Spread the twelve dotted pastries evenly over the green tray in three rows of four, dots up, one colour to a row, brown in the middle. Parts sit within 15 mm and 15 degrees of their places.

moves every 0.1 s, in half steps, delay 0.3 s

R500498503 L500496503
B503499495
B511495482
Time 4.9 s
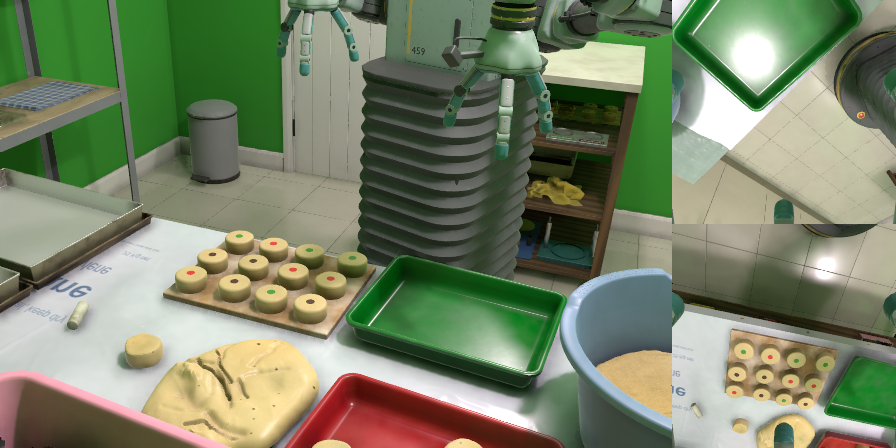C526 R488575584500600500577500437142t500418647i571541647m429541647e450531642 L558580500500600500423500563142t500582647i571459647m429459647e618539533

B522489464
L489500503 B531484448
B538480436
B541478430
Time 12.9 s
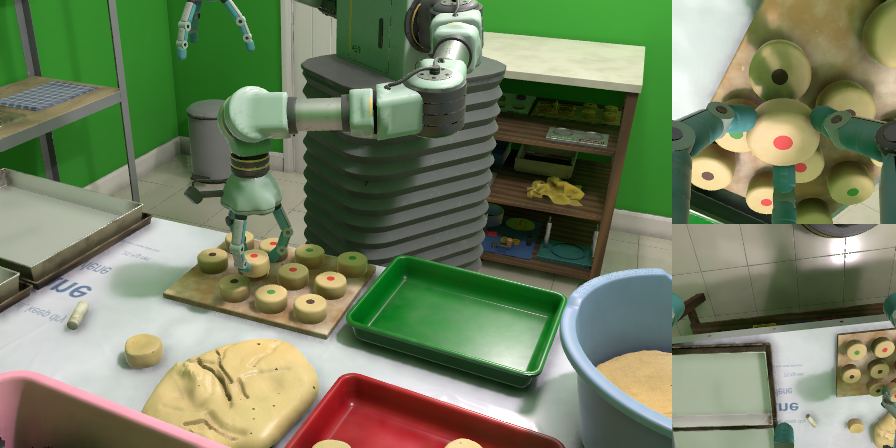C526 R435575607500600500551500414142t500418647i571541647m429541647e419531674 L468638506499600499434500575043t500529646i526485646m474485646e539573512

L627496485501496499500
L627496485500494500500
L626496483
L624496485499496499500
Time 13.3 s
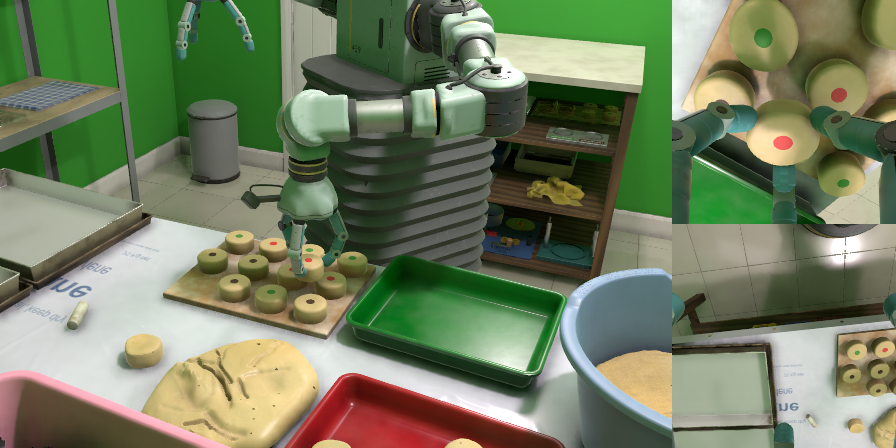C526 R435575607500600500551500414142t500418647i571541647m429541647e418531674 L493638502500600500432500574043t500529646i526485646m474485646e566571511

L624496485500496497500
L626496486501496499500
L627496485501494499500
L626496483
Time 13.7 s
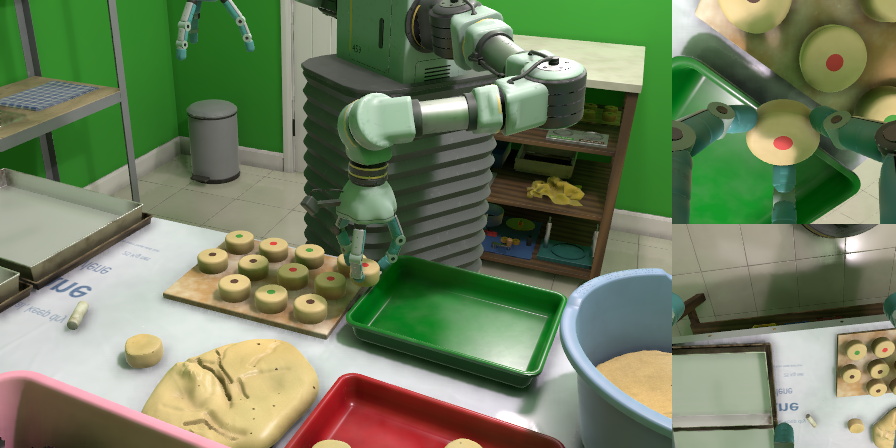C526 R435575607500600500551500414142t500418647i571541647m429541647e418531674 L513638499499600499431500572043t500529646i526485646m474485646e582569513

L624496485500496500500
L624496485500496500500
L626496486e577478553
L626496483499496499500
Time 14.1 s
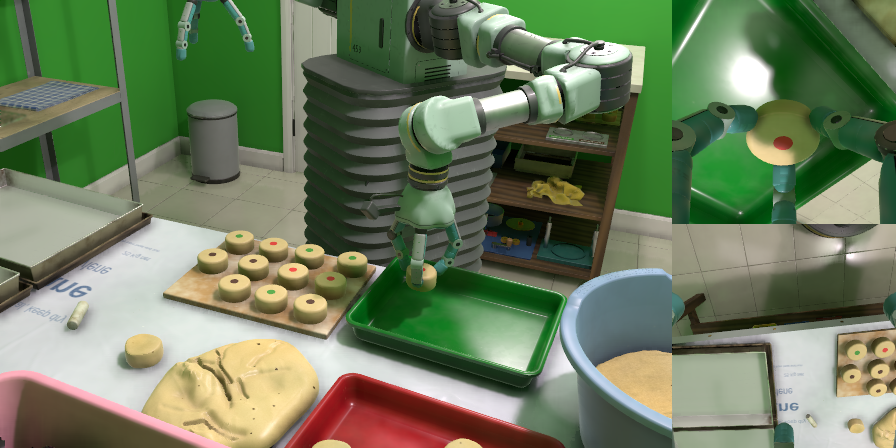C526 R435575607500600500551500414142t500418647i571541647m429541647e418531674 L538638496500600500428500570043t500529646i526485646m474485646e604563523

L622498485500494500500
L609504486
L589512489500496500500
L555512495499498499500
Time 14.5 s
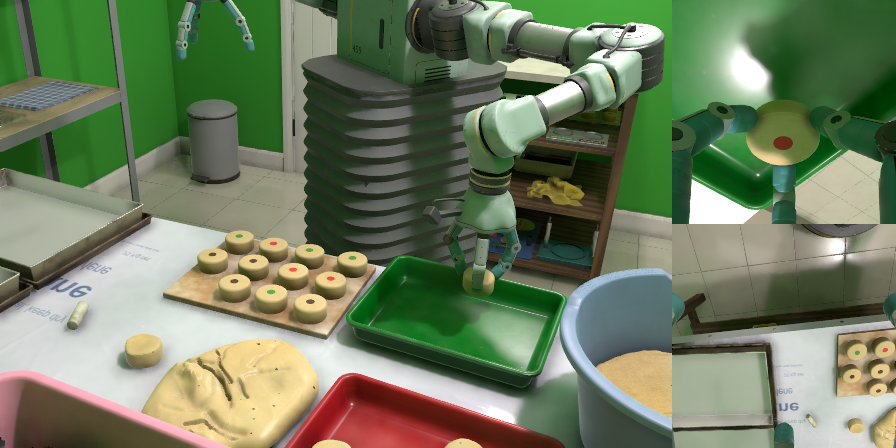C526 R435575607500600500551500414142t500418647i571541647m429541647e419531674 L561638493500600500427500568043t500529646i526485646m475485646e618558533

hold
hold
L500496503
hold
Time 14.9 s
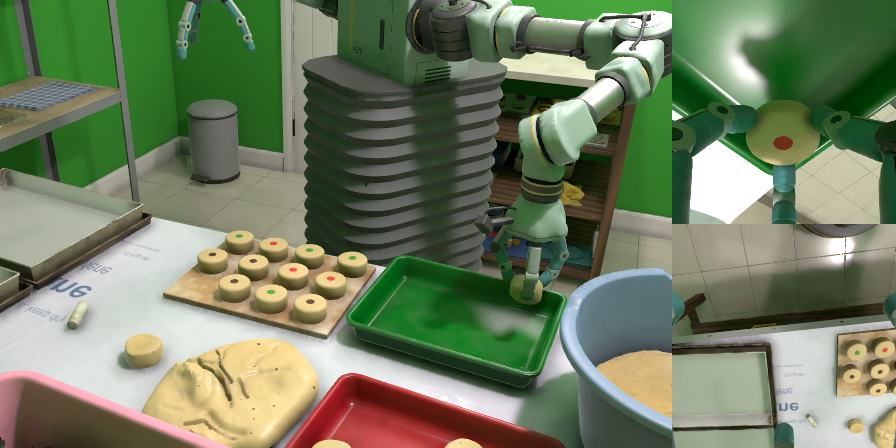C526 R435575607500600500551500414142t500418647i571541647m429541647e419531674 L575640491500600500425500566043t500529646i526485646m475485646e622556537

L501500501
L503522500
L503544500
L504556501e489524486
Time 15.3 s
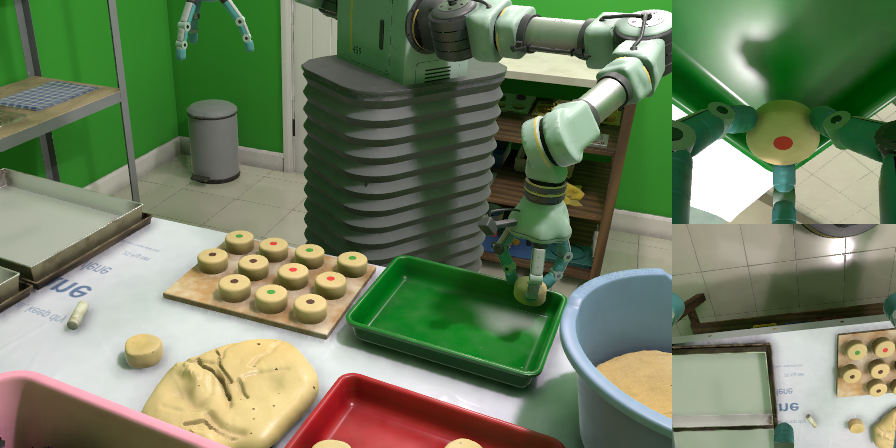C526 R435575607500600500551500414142t500418647i571541647m429541647e419531674 L575640491501600500425501566042t500529646i526485646m475485646e622556537

L503550503e490522487
L501534501e490514490
L500518503
hold
